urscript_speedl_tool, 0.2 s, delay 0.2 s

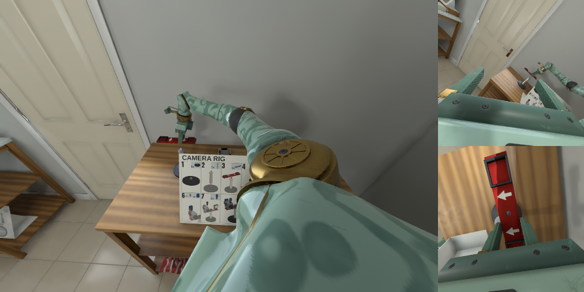R -195 445 624, -24 97 3, 6 -1 100, 39. L -414 303 -154, -27 7 96, 86 -43 28, 110. Base. Head -63 38. Camera 647, 0 62 78, 100 0 0

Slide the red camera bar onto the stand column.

speedl(in_tool([-0.042, -0.043, 0.020, 0.00, 0.00, 0.00]), a=5) # right
rq_move(187) # right
speedl(in_tool([0.000, 0.000, 0.000, 0.00, 0.00, 0.00]), a=5) # left
rq_move(0) # left
set_base([0.000, 0.000, 0.00])
set_head([0.00, 0.00])
